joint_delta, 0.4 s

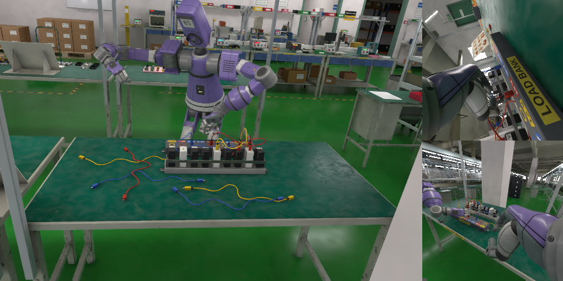R joints 89 91 -55 103 -38 62 156, 423 -294 267, -16 56 -81, 81 55 22, 9, tips 17 30 106, 18 64 108, 6 44 74, -10 40 66. L joints -57 133 38 127 -26 -74 53, 537 193 95, 83 46 -33, -51 86 -7, 9, tips 17 -30 106, 18 -64 108, 7 -44 74, -10 -40 66. Torso joints 416. Base. Camera 1934 471 692, -90 -18 -40, -22 97 7

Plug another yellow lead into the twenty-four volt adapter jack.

R494498495498500496494501t500500500i500501500m500500500r500500500 L489505499492496499505501t500500500i500499501m500500500r500500499 T504
